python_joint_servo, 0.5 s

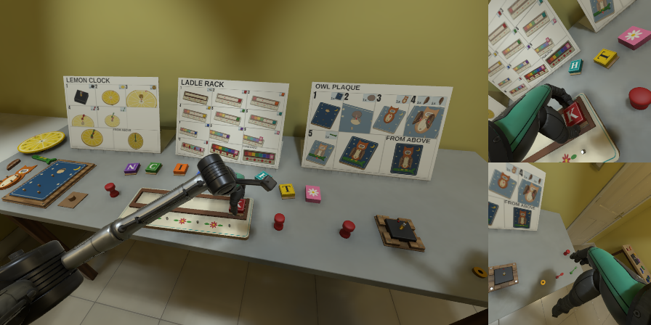R joints 115 90 -85 126 -114 101 -106, 421 -411 270, -1 0 -100, 69 -72 -1, 96, tips 15 -12 123, 21 106 124, 4 106 125, -13 107 122, -28 104 102. L joints 42 36 -46 113 23 -88 52, 508 124 35, -5 1 -100, -100 -4 5, 40, tips 15 -20 124, 24 -75 125, 6 -74 125, -11 -43 56, -22 -42 51. Torso joints 233. Base. Head 11 32. Camera 148 18 494, 76 17 -63, 20 -98 -3
right.servo_j([2.010, 1.577, -1.491, 2.197, -1.990, 1.754, -1.846])
right.gripper.move(0.096)
right.move_thumb(0.015, -0.012, 0.123)
right.move_index(0.021, 0.106, 0.124)
right.move_middle(0.004, 0.106, 0.125)
right.move_ring(-0.013, 0.107, 0.122)
right.move_little(-0.028, 0.104, 0.102)
left.servo_j([0.735, 0.630, -0.808, 1.977, 0.401, -1.528, 0.909])
left.gripper.move(0.040)
left.move_thumb(0.015, -0.020, 0.124)
left.move_index(0.024, -0.075, 0.125)
left.move_middle(0.006, -0.074, 0.125)
left.move_ring(-0.011, -0.043, 0.056)
left.move_little(-0.022, -0.042, 0.051)
torso.move(0.233)
base.move(0.000, 0.000, 0.000)
head.move(0.199, 0.551)

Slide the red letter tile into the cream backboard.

left.servo_j([0.713, 0.642, -0.817, 2.002, 0.353, -1.498, 0.931])
left.gripper.move(0.025)
left.move_thumb(0.015, -0.023, 0.124)
left.move_index(0.024, -0.074, 0.125)
left.move_ring(-0.011, -0.044, 0.055)
left.move_little(-0.022, -0.041, 0.052)
head.move(0.201, 0.549)
